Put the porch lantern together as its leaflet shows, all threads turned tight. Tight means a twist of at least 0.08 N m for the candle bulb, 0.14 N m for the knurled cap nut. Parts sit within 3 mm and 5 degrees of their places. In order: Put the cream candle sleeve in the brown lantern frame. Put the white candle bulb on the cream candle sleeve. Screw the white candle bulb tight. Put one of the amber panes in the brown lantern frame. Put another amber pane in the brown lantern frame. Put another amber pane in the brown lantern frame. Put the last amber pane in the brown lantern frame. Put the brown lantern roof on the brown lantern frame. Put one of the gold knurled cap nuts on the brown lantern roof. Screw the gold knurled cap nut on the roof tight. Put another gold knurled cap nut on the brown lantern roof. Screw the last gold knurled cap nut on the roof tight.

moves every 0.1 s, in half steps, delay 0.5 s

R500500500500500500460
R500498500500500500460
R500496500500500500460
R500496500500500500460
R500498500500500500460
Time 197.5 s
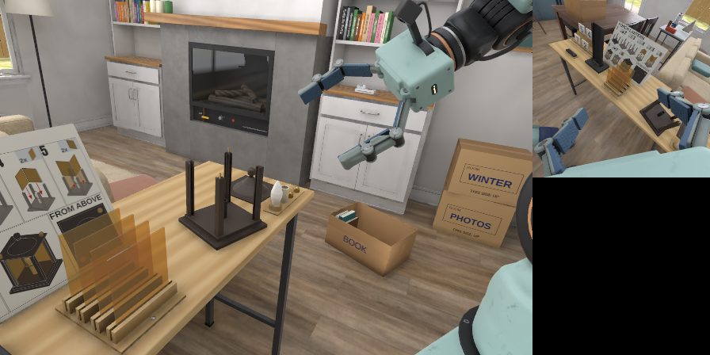C523 R524528372420560499467458585138e571433304

R500500500500500500460
R500500500500500500460
R500500500500500500461
hold
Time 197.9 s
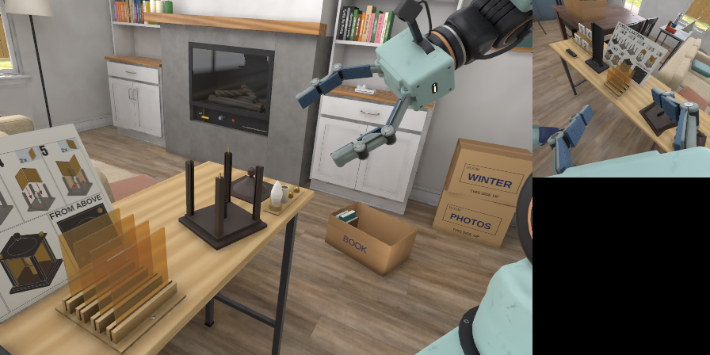C523 R524527372420560499467458585115e571433303

hold
hold
hold
B503497500
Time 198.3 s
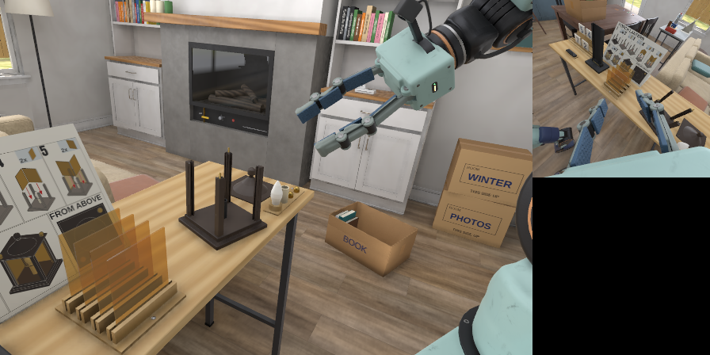C523 R524527372420560499467458585057e571433303

B507493500
B512488500
B517483500
B521478500
B524475500
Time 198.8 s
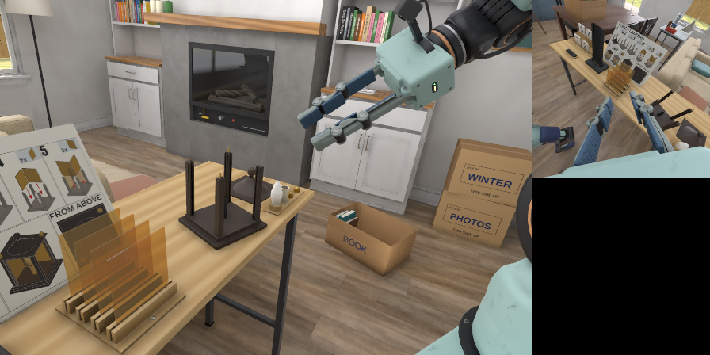C523 R524527372420560499467458585040e571433303

B527471500
B530468501
B533466501
B534465500
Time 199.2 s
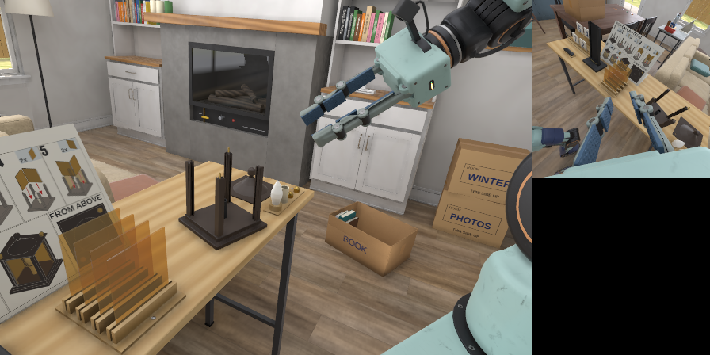C523 R525527379420560499467458585040e573433310

B535464500
B535464500
B535464500
B534465500
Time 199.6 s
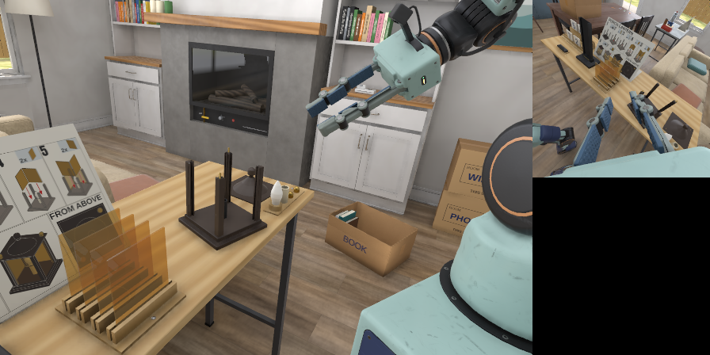C523 R530527395420560499467458585040e577433326

B532467501
B530469501
B527472500
B523476500
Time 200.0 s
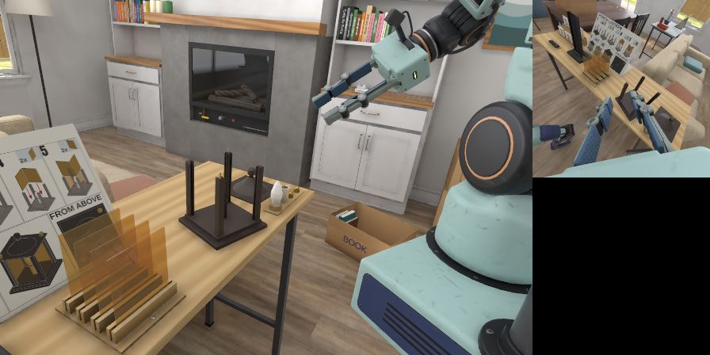C523 R535527417420560499467458585040e583433348

B520479500
B516483500
B512488500
B507493500
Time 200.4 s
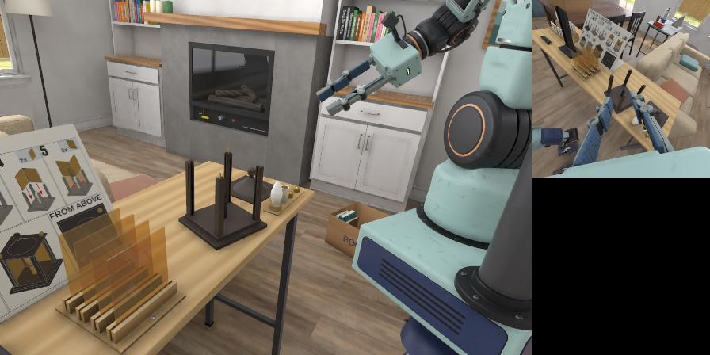C523 R540527437420560498467458585040e588433368

hold
hold
hold
R498502501
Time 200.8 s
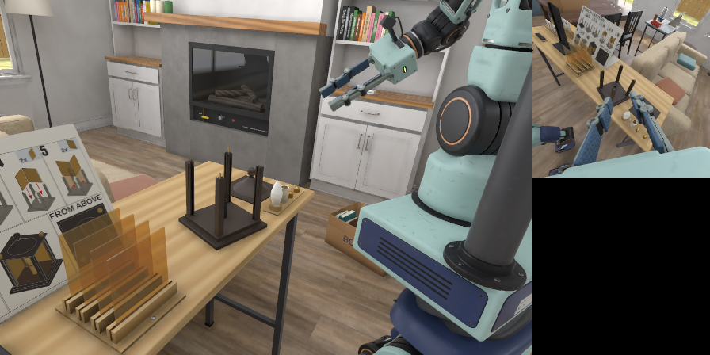C523 R544527450420560498467458585040e591433381

R498506507497502499500
R495514515496506495500
R490524525495512491500
R486532533492518490500
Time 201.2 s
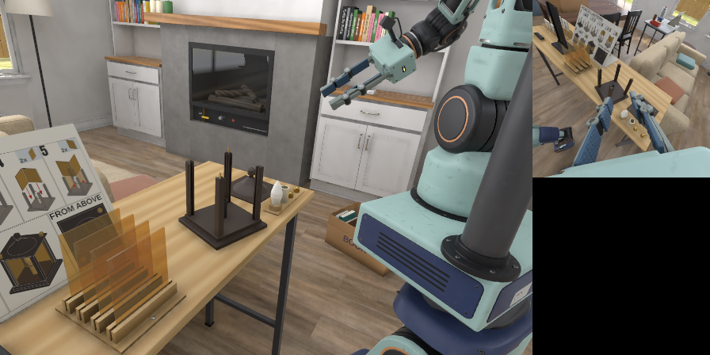C523 R544527452420560498467458585040e592433384

R486538542490522489500
R482548549489526487500
R477554553488530485500
R474558557488536485500
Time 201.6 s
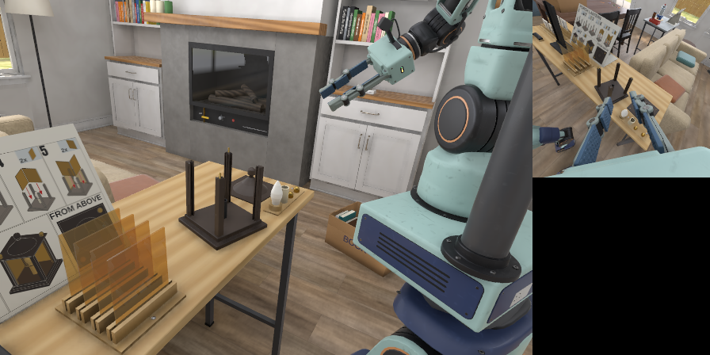C523 R544529454421561499468460586040e592433385

R473562561488542485500e493508543
R473566561486546486500e495510549
R471568560487550488500e489514551
R467568555487554488500e485516552
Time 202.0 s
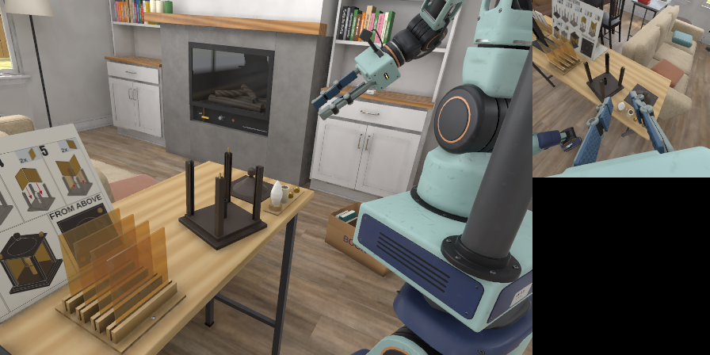C523 R540538463427568506479470593040e590433392

R467564549488558490500e485518552
R469560543491560493500e488522554
R470560534492562496500e487526556
R471552526493562498500e486528554
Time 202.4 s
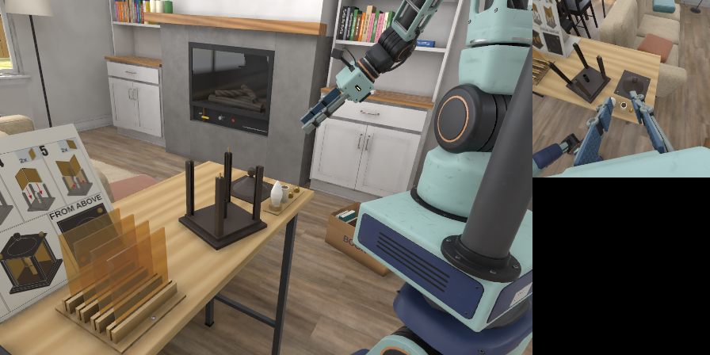C523 R534551476438577517505482598040e588435403

R474546516491564499500e488530554
R476538509494564502500e488532554
R482534498496562501500e489532551
R486526492499558503500e490534548
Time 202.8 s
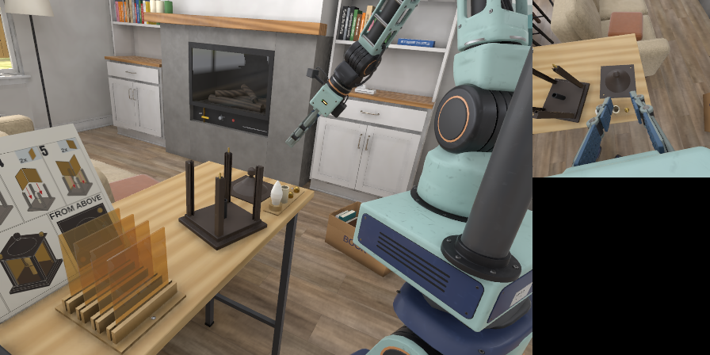C523 R527567487455584531545491589040e585440415

R489522483499556503500e489534545
R494516477500556504500e488534543
R498512473500552504500e490534538
R503506473501546502500e491532533
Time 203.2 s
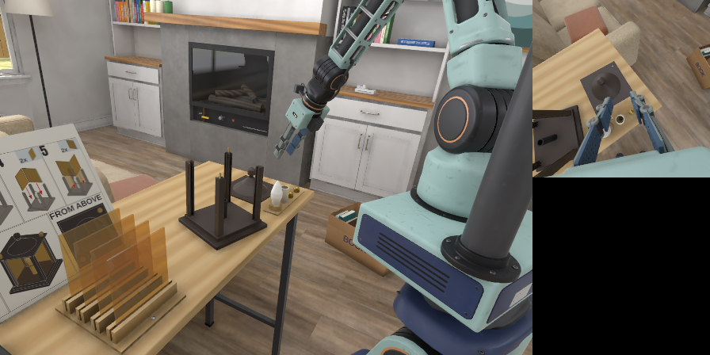C523 R522578490474586543581496559040e581447428

R503502473503542501500e492530531
R503498473503538501500e493528526
R506496476503530501500e495524521
R507496478502526499500e496520518
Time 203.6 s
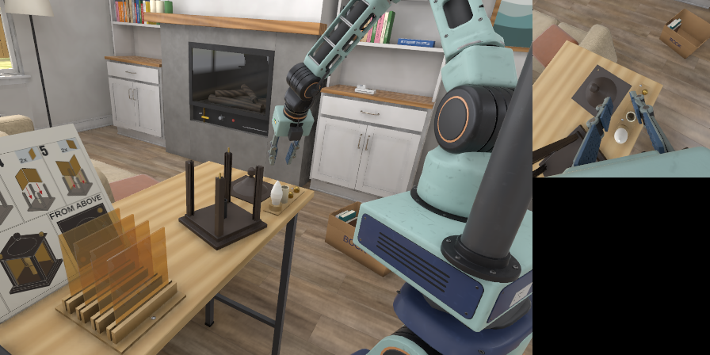C523 R519583486492587549598498518040e579454438

R506496481500522500500e495518517
R501496487500514500500e498512511
R502498493502508499500e498508507
R501500497
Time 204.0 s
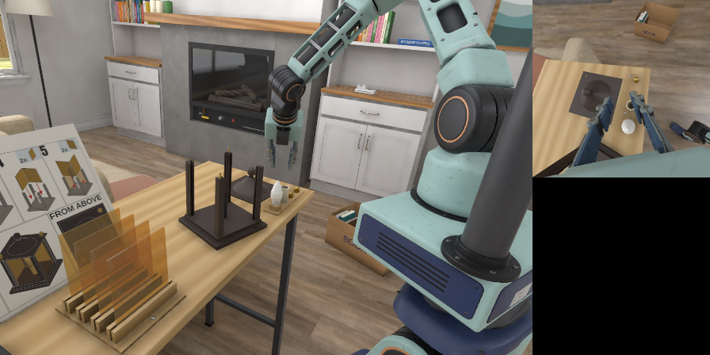C523 R520583480508586550599500485040e577461444

R500500500500502500500
R500500500
hold
hold
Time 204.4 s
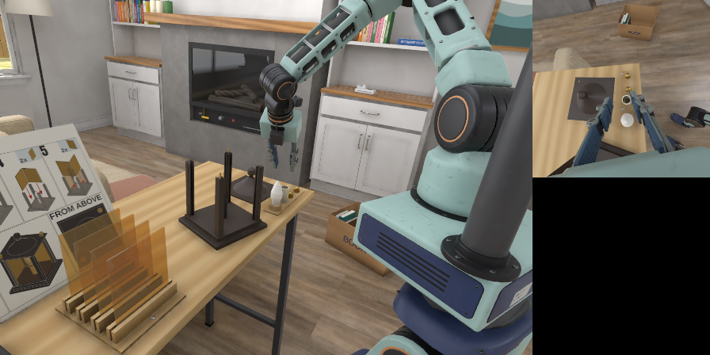C523 R521582476516586549595500470040e577464448

hold
hold
hold
R502512495
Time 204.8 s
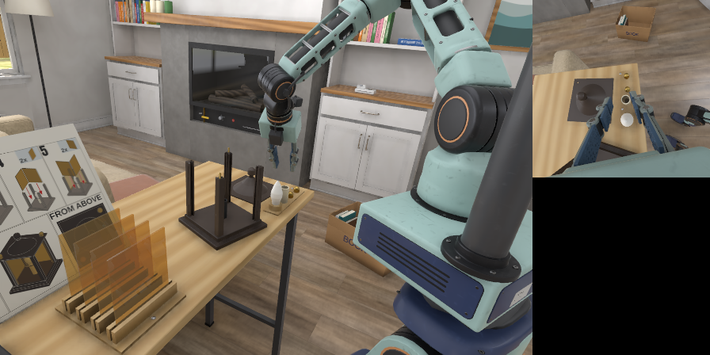C523 R521582475517586549595500468040e576465448

R504528492
R505542496
R504550500
R505552509
R505552513e492538524
R505546513e496536523
R504538511
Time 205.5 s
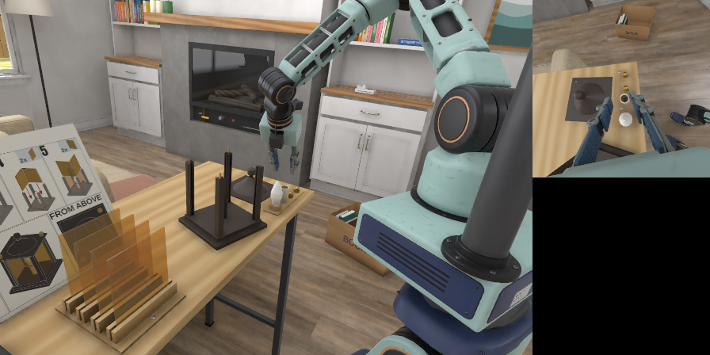C523 R522585475517586549595500468040e575467449

R501530508
R502522506
R501512502
hold
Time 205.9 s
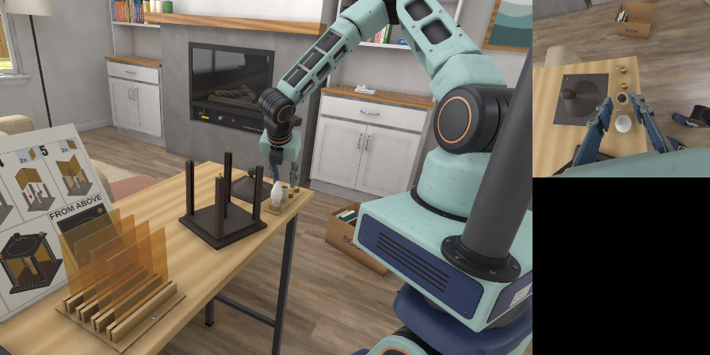C523 R523597476517586549595500467040e572474454

hold
R500498500500498500480
hold
hold
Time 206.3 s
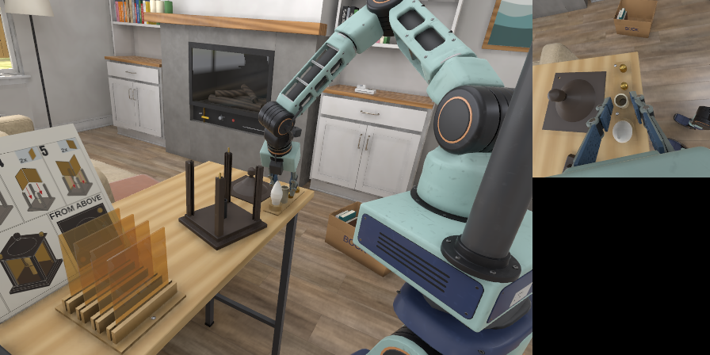C523 R523604478517586549595500467040e571479457

hold
hold
hold
hold
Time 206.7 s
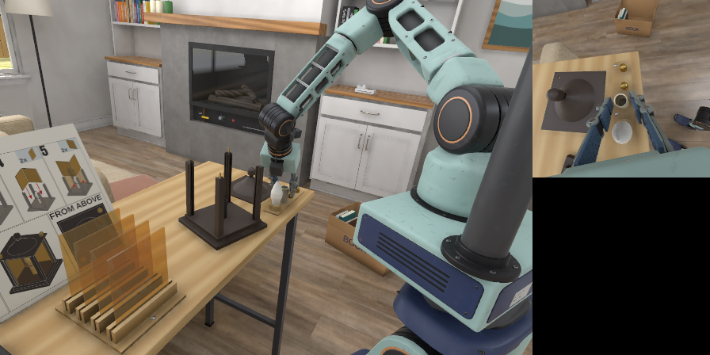C523 R524604478517586549595500468037e571480457

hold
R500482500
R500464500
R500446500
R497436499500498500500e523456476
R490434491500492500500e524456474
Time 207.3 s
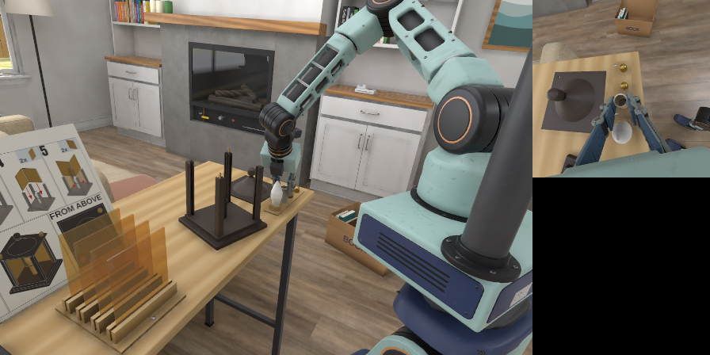C523 R524604478516586549595500468026e571479457

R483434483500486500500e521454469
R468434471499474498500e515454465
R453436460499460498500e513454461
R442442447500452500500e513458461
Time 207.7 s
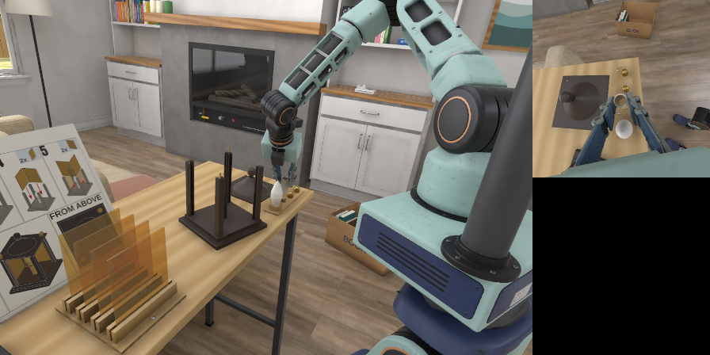C523 R523595478516586549595500469026e573474454

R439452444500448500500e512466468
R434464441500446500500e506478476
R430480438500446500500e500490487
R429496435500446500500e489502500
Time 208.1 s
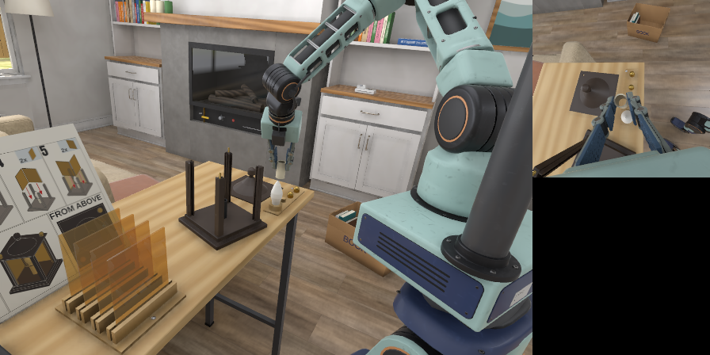C523 R518580473508586551599500485026e578463447

R426510432500446500500e481514511
R426520432498448501500e473524519
R432528438498452501500e470528522
R454540455498466501500e469534526
